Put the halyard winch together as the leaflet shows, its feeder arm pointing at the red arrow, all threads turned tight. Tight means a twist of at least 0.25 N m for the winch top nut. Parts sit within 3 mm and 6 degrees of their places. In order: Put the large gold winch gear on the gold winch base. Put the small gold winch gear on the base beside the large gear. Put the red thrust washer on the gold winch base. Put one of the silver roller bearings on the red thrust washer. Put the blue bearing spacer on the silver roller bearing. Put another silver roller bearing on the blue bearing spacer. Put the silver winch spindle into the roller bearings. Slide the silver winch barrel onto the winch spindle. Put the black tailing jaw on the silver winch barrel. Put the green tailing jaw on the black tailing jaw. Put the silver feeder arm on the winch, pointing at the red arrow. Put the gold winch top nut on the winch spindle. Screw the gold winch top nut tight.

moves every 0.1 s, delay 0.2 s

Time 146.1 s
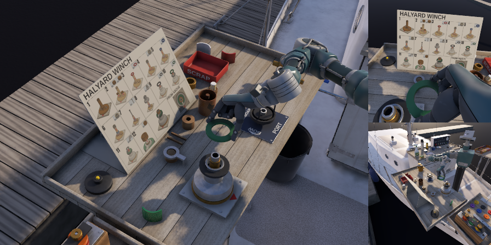C545 R528727462464585461424498565057t515498625i515595627m507545563r490543556l478542551e599713535

R495506473499490501500
R498513486500494501500
R500518494
R501519498
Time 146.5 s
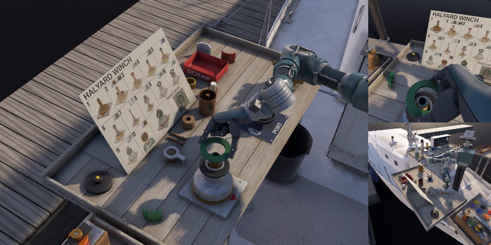C545 R525729450471585456415498553057t516498625i515595627m507545563r490543556l478542551e593716530

R502515499
R502508499
hold
R501500499
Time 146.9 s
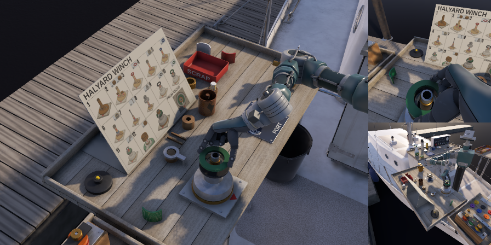C545 R525737450471585456415498552057t516498625i515595627m507545563r490543556l478542551e595720530

hold
R501500499499500500500
R502503500496500502500
R503506502495500503500
R503505501496500502500t499514501
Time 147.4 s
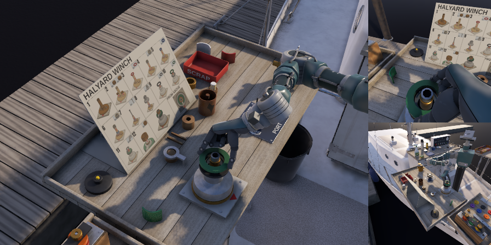C545 R525738449470583453415498552057t516498625i515595627m507545563r490543556l478542551e596721531

R501503499
R500502498
R500501497
hold
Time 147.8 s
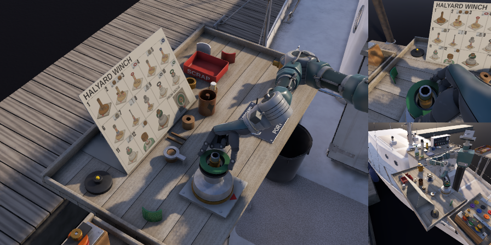C545 R526740450469581451415499552057t515498625i515595627m507545563r490543556l478542551e599722532

R501499498501500500500
R501500498502500499500
R500501498503500499500
R500502499503500499500
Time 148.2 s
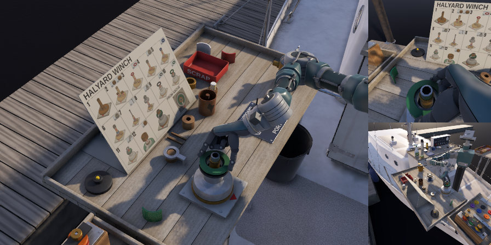C545 R525740449469582452415499552057t515498625i515595627m507545563r490543556l478542551e598722532

R501502499502500499500
hold
R501501499
R501501499t502514501
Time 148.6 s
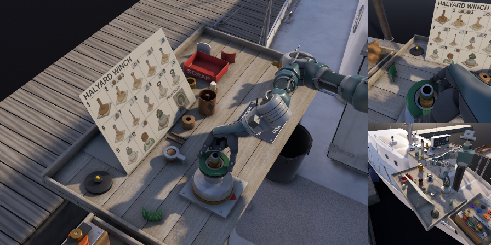C545 R525741449470584454415498552057t515498625i515595627m507545563r490543556l478542551e597722531

R501502499
hold
hold
Rt500511501i500491501
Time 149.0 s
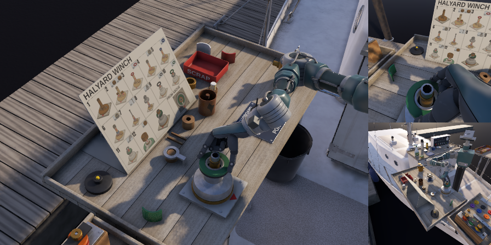C545 R525741450470584454415498552057t516498625i515595627m507545563r490543556l478542551e597722531

R501500499501499500500t500504501i500497501
R501499499t500499500i500501500
R501498499500501500500t500499500
R501493500t500499500i500503499
R501487501500500500500t500498500i500503499e500491503
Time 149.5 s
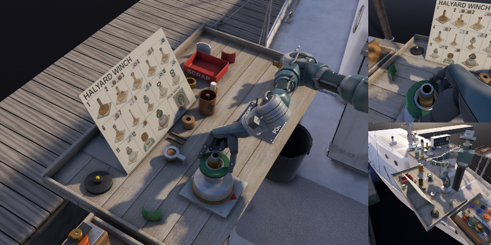C545 R525741450471584454415498552060t516496624i515596627m507545563r490543556l478542551e597722531

R500478504500499500500t500497500m500500501r500500501l500500501e502486507
R499470507499498501500t500496500i500506499m500499505r500500503l501498503
R497465507499497501500m500498507r500499504l500499503
R496466507499497500500i500506499m500499507r500498507l501498505
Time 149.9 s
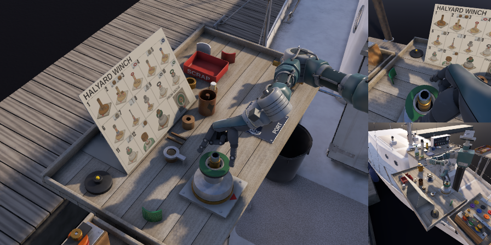C545 R525732452471583453414498551063t516492624i515596627m507544564r490542557l478541552e597717533

R496474505500497500500m500500506r500500504l500499503
R498483503500498501500r500501503l500500503
R500491500i500501500m500501503r500500502l500500502
Rt499500500r500500502
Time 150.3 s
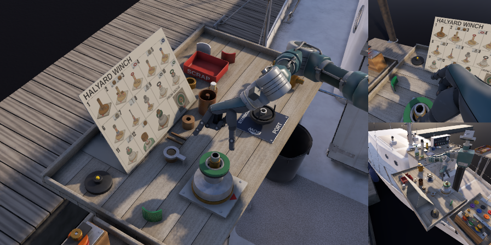C545 R523721454472583452412498547067t516491624i515601625m507543573r490542563l478540557e597713534

hold
Rr500499501l501500501
R500500499t500504501i500496501r500499502
R497504503499498500500t500510501i500490501
R493510507498497501500t500512500i500487500l500500501
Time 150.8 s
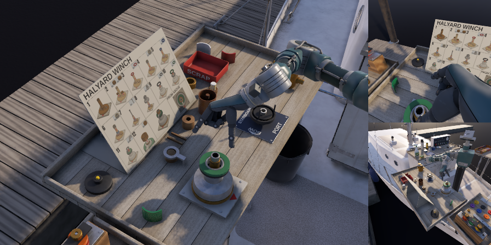C545 R523720454472583451412498547068t515491624i515602625m507544574r490541565l479539559e597713534

R488517514497495501500t500510500
R483523519496492502500t500501500i500499500r500500499
R477530523495490502500t500508500i500492500m500500498r500500498l500500499
R474534526495489502500t500501500i500497500m500499500r500500499l500499500e519506509
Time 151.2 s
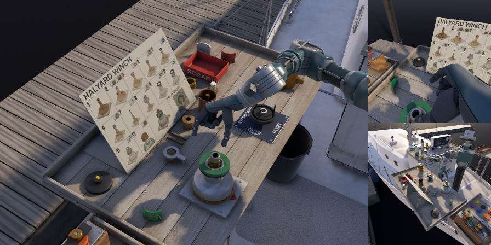C545 R519726459474581447409498542048t515503625i516589625m507544574r490540566l479539560e604716537

R472536527496488502500t500506500i500492500m500499499l500500499
R472537526496488502500t500498500i500504500m500500501r500500501l500500501
R472537525497488501500
R472536525498488501500
